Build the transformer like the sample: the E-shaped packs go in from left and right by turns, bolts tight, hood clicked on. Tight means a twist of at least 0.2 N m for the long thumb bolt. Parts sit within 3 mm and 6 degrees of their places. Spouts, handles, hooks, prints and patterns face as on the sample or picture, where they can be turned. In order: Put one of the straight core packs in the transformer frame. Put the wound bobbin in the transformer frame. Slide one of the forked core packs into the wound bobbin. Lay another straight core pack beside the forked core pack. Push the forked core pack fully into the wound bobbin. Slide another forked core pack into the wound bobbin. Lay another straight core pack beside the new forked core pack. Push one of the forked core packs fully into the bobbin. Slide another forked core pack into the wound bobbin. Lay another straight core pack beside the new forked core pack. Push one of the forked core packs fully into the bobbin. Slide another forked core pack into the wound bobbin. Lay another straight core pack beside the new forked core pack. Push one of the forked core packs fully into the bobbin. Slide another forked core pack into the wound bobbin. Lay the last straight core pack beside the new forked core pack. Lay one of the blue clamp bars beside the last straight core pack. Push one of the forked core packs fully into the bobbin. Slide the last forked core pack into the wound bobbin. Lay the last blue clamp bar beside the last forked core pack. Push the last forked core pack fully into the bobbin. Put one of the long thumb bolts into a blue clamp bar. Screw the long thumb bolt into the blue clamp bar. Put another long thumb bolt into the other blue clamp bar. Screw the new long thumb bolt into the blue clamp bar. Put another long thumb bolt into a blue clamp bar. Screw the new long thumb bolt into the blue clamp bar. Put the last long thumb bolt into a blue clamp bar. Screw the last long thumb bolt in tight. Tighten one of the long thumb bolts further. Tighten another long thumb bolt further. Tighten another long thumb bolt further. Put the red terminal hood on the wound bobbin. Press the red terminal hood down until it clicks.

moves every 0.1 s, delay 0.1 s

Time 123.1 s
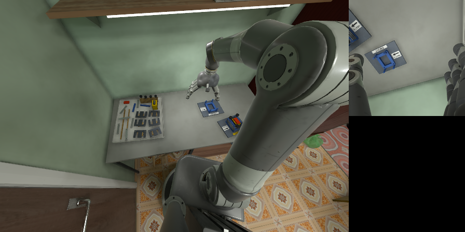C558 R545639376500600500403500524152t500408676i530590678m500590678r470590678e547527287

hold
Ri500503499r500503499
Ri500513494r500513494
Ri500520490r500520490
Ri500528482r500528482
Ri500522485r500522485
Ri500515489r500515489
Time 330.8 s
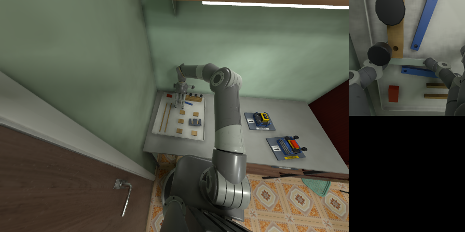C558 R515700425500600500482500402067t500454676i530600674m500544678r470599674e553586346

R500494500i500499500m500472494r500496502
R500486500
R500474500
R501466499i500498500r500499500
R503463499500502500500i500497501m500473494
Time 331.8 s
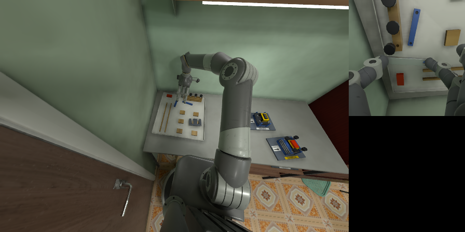C558 R522679422500600501467500405067t500454676i530595676m500544678r470594676e557572339

R549500482500529500500
R556500479500533500500
R559499478499534500500t500519496m500471493
R560500477499535500500t500521496m500469492
R560500477499536500500t500522496m500468492
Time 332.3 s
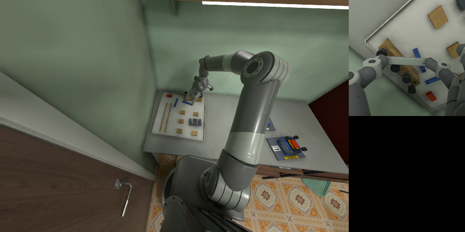C558 R551679411500600500420500441067t500453676i530595676m500544678r470594676e570561329

R560500477499535500500t500522495m500467491
R560500478500535500500
R560500478500535499500
R560499477499535499500
R559499477499535500500t500523495m500466491
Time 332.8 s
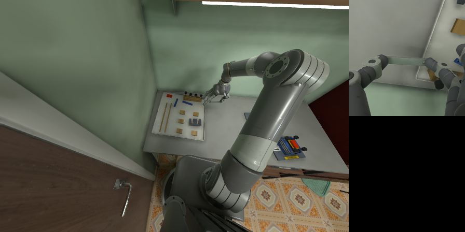C558 R585679398500600500400500506067t500453676i530595676m500544678r470594676e580554318

R559500478500535500500
R560500478500535500500
R560500478499535500500
R560500477499535499500e518504490
R559500478500535499500e518505490
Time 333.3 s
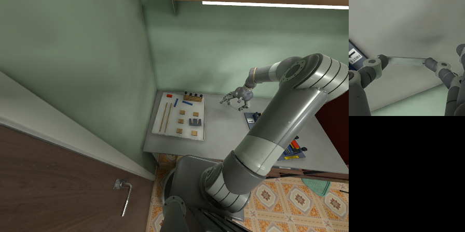C558 R619679385499600500427500569067t500453676i530595676m500544678r470594676e588553311

R559500477500534499500e517506493
R556500479500532500500e516508496
R552500481500531500500
R544500483500526499500
R534501487500520499500
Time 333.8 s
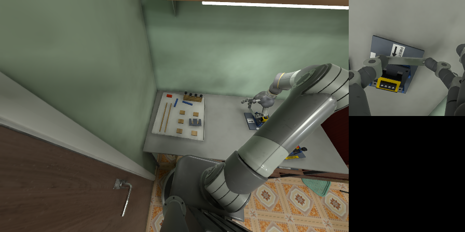C558 R650679374499600500483500598067t500453676i530595676m500544678r470594676e598557308

R523506491500514499500
R515511494500509500500
R508512497500504500500
R503512499500501499500
R500507500
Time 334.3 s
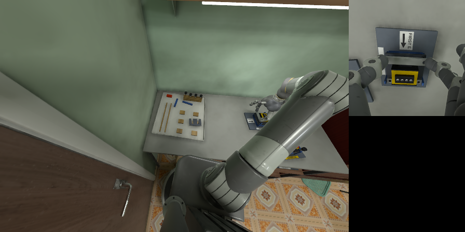C558 R659684370499600500503500600067t500453676i530595676m500544678r470594676e603562308

R499502500
R500500500500500500500
hold
hold
R498503500500503500500
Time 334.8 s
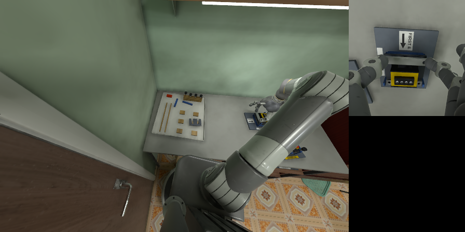C558 R660685370500600500503500600067t500453676i530595676m500544678r470594676e603563309

R498507500500505500500
R500509500
R502508500
R503505500
R504501500
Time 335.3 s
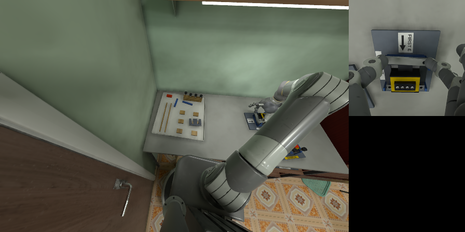C558 R660689370500600500507500600067t500453676i530595676m500544678r470594676e604565310

hold
R501500502
R500500503
hold
R500500501500499500500
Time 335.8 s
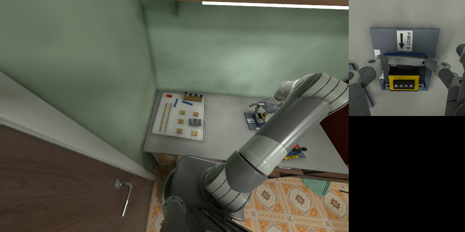C558 R661689371500600500507500600067t500453676i530595676m500543678r470594676e604566310

R500501501500498500500
R500501501500497500500
R501500500500497500500
hold
R500501499500499500500
